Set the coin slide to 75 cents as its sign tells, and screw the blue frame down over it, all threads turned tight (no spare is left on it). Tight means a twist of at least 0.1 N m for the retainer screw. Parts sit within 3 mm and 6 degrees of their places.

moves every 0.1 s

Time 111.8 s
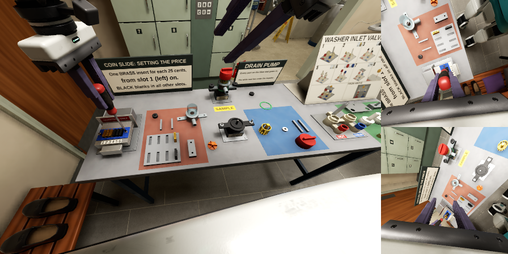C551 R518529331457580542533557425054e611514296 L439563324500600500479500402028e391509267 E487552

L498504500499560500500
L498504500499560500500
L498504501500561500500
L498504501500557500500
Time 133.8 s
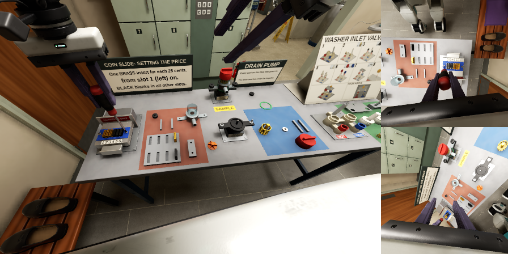C551 R518529330457580542533557425054e611514296 L438564324500600500404500472028e390512268 E487552

L501497499500479500500
L501497499500453500500
L501499499500443500500
L501499500500441499500e501491497
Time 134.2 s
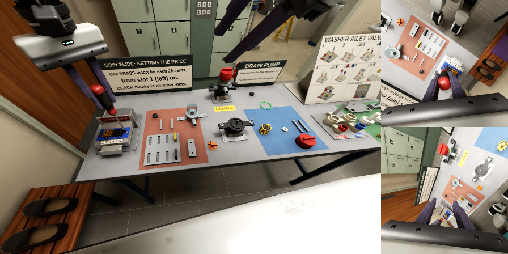C551 R518529330457580542533557425054e611514296 L439564323500600500442500419028e391511268 E487552

L501500500500441500500
L502499500501440500500
L502500501501440500500
L501500501500441500500e503491498
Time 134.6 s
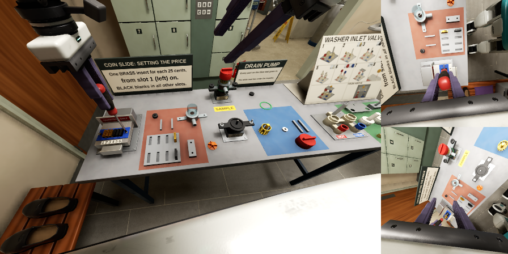C551 R518529330457580542533557425054e611514296 L439564324500600500527500404028e391508267 E487552

L501500501500441500500
L501500501500440500500
L501500502501440500500e503490497
L500500502501441500500
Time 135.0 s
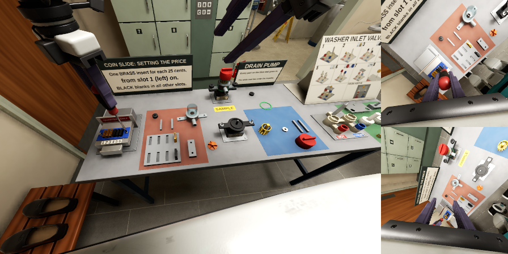C551 R518529330457580542533557425054e611514296 L440564324500600500592500461028e393504266 E487552

L500500501500441500500
L499500501500441500500
L499500501500440500500e505488496
L499500501500440500500
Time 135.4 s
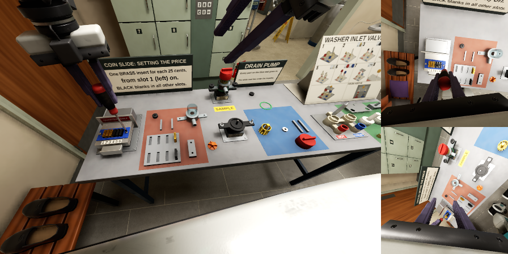C551 R518529331457580542533557425054e611514296 L439564325500600500588500547028e394499264 E487552

L499500501500441500500
L498500501500441500500
L498500500500440500500e506487495
L498500500500440501500
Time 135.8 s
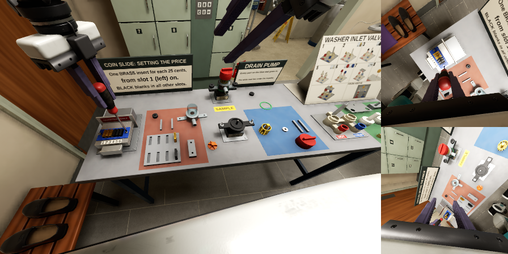C551 R518529331457580542533557425054e611514296 L439564325500600500519500598028e397495263 E487552

L499500499500441501500
L499499499500445500500
L499500499500465500500
L500502500
